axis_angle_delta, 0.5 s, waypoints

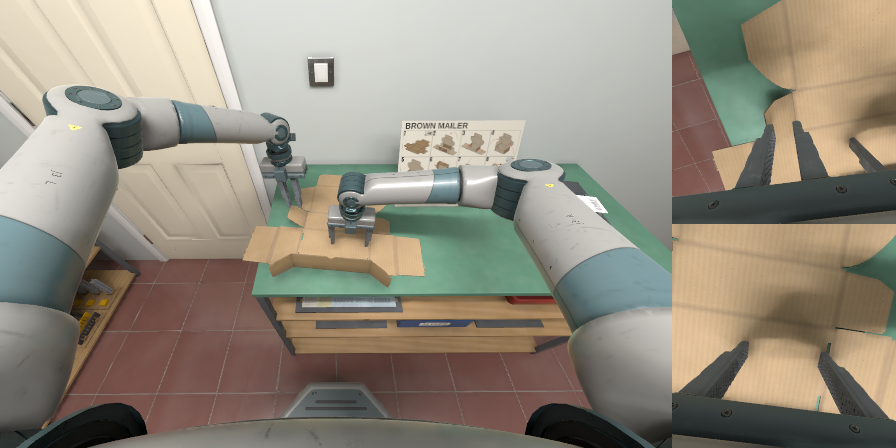R 602 -45 16, 13 -1 -99, -9 -100 0, 100. L 709 141 87, -5 -10 -99, -11 -99 10, 26. Base. Head 0 50. Camera 131 0 667, 64 0 -77, 0 -100 0

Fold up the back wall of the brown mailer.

right position: 0.0 -0.1 -0.9; rotation: -0.17 -0.81 0.56 0.3; gripper: 10.0
left position: 1.5 1.7 -1.2; rotation: -0.91 0.39 -0.11 23.0; gripper: 3.8
base: 0.0 -0.1 0.0
